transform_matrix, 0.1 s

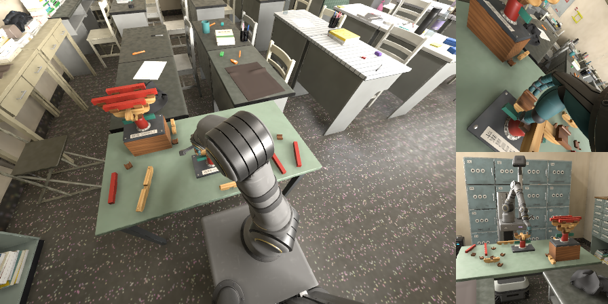R 480 140 157, 1 4 -100, 100 4 1, 47, tips 11 10 104, 18 70 106, 3 70 106. Base. Head -17 55. Camera 9 138 767, 55 -17 -82, -30 -96 0
matrix: -0.041 0.999 0.008 0.480 0.998 0.041 0.038 0.140 0.038 0.010 -0.999 0.157; gripper: 0.047; thumb: 0.011 0.010 0.104; index: 0.018 0.070 0.106; middle: 0.003 0.070 0.106
base: 0.000 0.000 0.000
head: -0.300 0.958

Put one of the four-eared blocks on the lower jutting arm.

matrix: -0.041 0.999 0.008 0.482 0.998 0.041 0.038 0.136 0.038 0.010 -0.999 0.176; gripper: 0.048; thumb: 0.013 0.009 0.104; index: 0.018 0.071 0.106
